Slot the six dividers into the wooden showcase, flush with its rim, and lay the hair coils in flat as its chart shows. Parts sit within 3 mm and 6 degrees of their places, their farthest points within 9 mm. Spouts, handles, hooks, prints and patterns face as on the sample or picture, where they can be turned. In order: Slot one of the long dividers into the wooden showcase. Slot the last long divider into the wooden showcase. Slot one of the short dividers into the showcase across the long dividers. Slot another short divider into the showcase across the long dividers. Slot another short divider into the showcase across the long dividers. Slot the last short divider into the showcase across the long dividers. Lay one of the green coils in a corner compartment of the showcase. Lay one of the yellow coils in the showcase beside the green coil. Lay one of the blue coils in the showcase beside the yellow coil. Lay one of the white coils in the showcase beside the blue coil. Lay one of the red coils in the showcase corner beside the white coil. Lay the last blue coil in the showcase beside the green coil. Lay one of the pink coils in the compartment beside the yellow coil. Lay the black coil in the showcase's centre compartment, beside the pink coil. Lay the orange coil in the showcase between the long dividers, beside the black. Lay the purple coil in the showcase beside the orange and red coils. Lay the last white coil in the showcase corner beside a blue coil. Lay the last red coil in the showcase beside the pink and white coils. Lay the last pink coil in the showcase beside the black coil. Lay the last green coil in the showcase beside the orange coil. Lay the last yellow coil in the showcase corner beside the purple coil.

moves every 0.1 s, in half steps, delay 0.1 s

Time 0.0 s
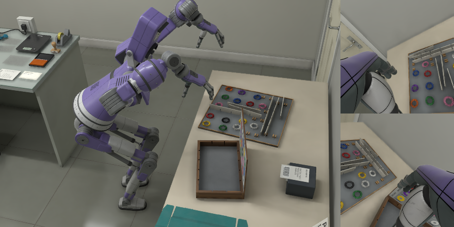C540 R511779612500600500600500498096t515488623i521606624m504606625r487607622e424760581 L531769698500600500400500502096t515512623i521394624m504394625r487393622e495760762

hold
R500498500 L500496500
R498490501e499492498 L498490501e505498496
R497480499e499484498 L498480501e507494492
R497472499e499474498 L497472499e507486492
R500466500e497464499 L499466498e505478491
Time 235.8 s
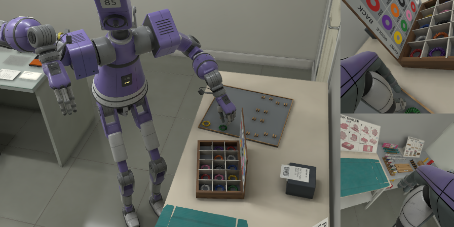C540 R399709522500600500543500410096t515488623i521606624m504606625r487607622e334684591 L545836628500600500437500578005t515467624i515439625m506456574r490460566e506780717

L503524510
hold
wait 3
L499500498
hold
hold
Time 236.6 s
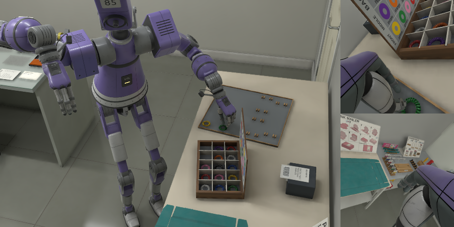C540 R399709522500600500543500410096t515488623i521606624m504606625r487607622e334684591 L545840630500600500437500578005t515467624i515439625m506456574r490460566e504780719

hold
L500512500
L498522501
L498528501
L500526500
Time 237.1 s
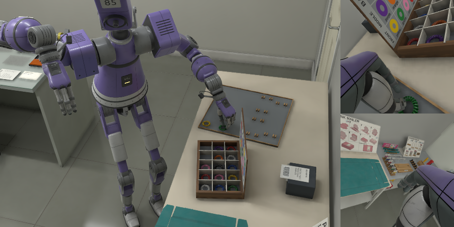C540 R399709522500600500543500410096t515488623i521606624m504606625r487607622e334684591 L545843630500600500437500578005t515467624i515439625m506456574r490460566e503781718

L500522500
L502514499
hold
L500502500
Lt500499500i500501500
Lt500496500i500503500
hold
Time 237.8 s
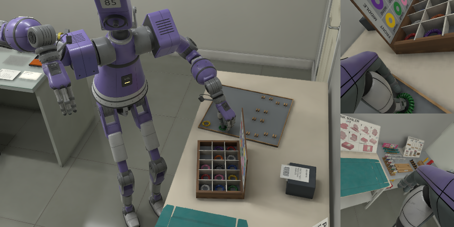C540 R399709522500600500543500410096t515488623i521606624m504606625r487607622e334684591 L545847630500600500437500578004t515467624i515439625m506456574r490460566e502783717

Li500504500
Li500502500
Lt500497499i500504499m500501498r500500498
Lt500496499m500500497r500500497
Lm500500497
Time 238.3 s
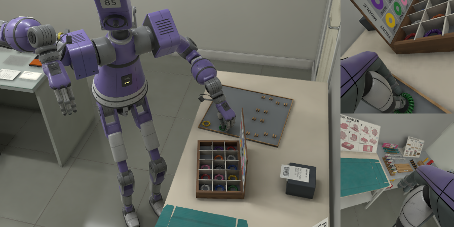C540 R399709522500600500543500410096t515488623i521606624m504606625r487607622e334684591 L545847630500600500437500578000t515464624i516443625m506456573r490460565e502783717

Li500503499m500500497r500500497
L500494500r500499498
L500484500m500500498r500499498
L500468500
L500458500
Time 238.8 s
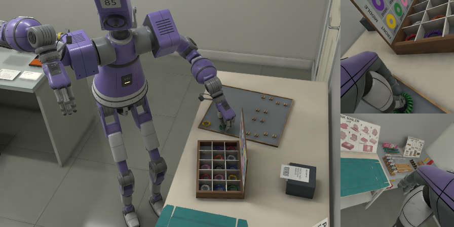C540 R399709522500600500543500410096t515488623i521606624m504606625r487607622e334684591 L545846630500600500437500578000t515463624i516443625m507456569r490459561e502782717

L500468500
hold
hold
hold
hold
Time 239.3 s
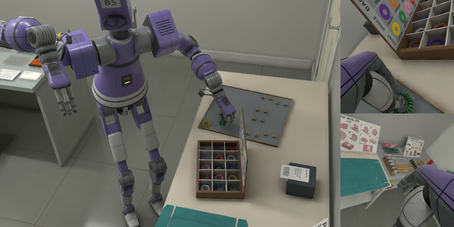C540 R399709522500600500543500410096t515488623i521606624m504606625r487607622e334684591 L545840630500600500437500578000t515463624i516443625m507456569r490459561e503780719

L492478493494500496500
L480456486488500493500
L456456468481498489500
L436470451478498486500
L430486434478498486500
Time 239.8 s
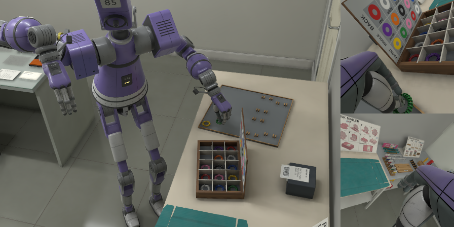C540 R399709522500600500543500410096t515488623i521606624m504606625r487607622e334684591 L539832625506599490437511577000t515463624i516443625m507456569r490459561e498782720

L433496422478500486500
L440500414479500488500
L448502407479500488500
L460502404484500490500e460550426
L467502400488500493500e501542428
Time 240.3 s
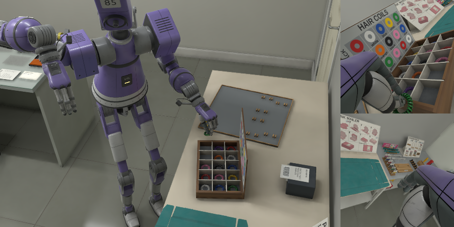C540 R399709522500600500543500410096t515488623i521606624m504606625r487607622e334684591 L523831603517594471439533572000t515463624i516444625m507456569r490459561e477798708

L484502403e528536426
L495504407497500499500e528532417
L499512420e527524429
L499520447e525512456
L499516471e521504479
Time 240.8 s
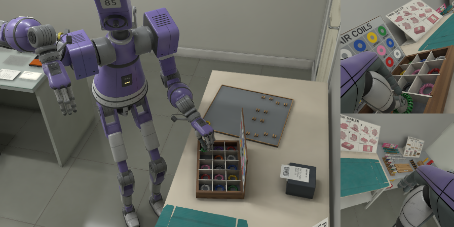C540 R399710521500600500543500410096t515488623i521606624m504606625r487607622e334684591 L519833580519593468440537570000t515463624i516444625m507456569r490459561e480807687

Le508500494
hold
hold
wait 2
L501500502
hold
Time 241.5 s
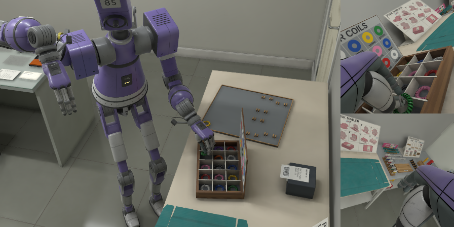C540 R399709522500600500543500410096t515488623i521606624m504606625r487607622e334684591 L519834577519593467440537570000t515463624i516444625m507456569r490459561e482808684

L501500502
hold
hold
hold
L500514500
L500526500
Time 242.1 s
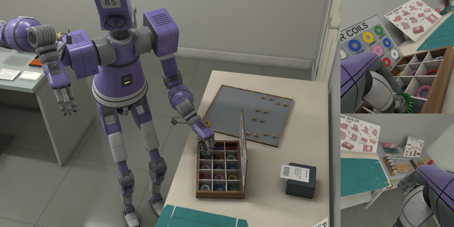C540 R399709522500600500543500410096t515488623i521606624m504606625r487607622e334684591 L519835578519593467440537570000t515463624i516444625m507456569r490459561e482807685

L500532500
L500530500
L500526500e501500502
L500520500e508498503
L500512500e508498503
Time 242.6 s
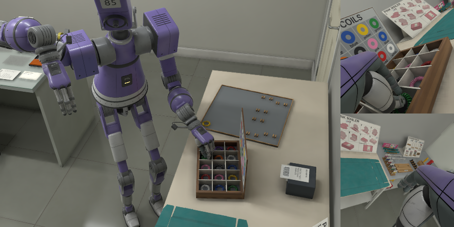C540 R399710522500600500543500410096t515488623i521606624m504606625r487607622e334684591 L519842578519593467440537571000t515463624i516444625m507456569r490459561e481808685

L500508500
Lt500499500i500501500m500500501r500500501
Lt500501500i500498500m500500502r500501504
Lt500503500i499497500m500499503r500501505
Lt500503500i499497500m500500502
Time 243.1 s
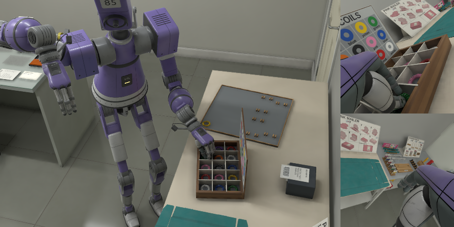C540 R399709522500600500543500410096t515488623i521606624m504606625r487607622e334684591 L519844578519593467440537571000t515464624i516442625m507456570r490459563e482807685

Lm500500502r500500502
Li500499500
Lm500500502
hold
Lm500501501
hold
L500496500
L501480502
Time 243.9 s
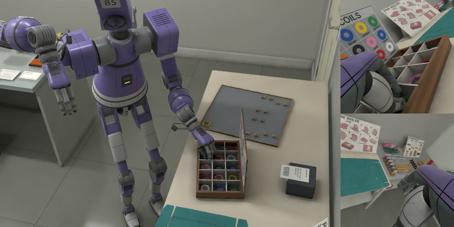C540 R399709522500600500543500410096t515488623i521606624m504606625r487607622e334684591 L519844578519593467440537571003t515466624i516440625m507456574r490460566e482807685

L504462505
L515448522509504505500
L527444542518510509500
L539460566524514513500
L544482585527514514500t500501500i500499500
